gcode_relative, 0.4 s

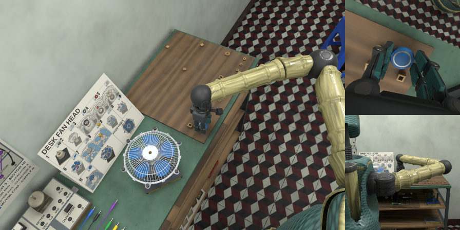R 684 -191 50, 0 -1 -100, -32 95 -1, 45. Base. Camera 246 274 1201, 43 -30 -85, -71 -70 -11

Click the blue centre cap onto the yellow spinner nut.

G91 G1 X3.3 Y46.5 Z54.7 A0.3 B0.0 C-3.0 S35.5
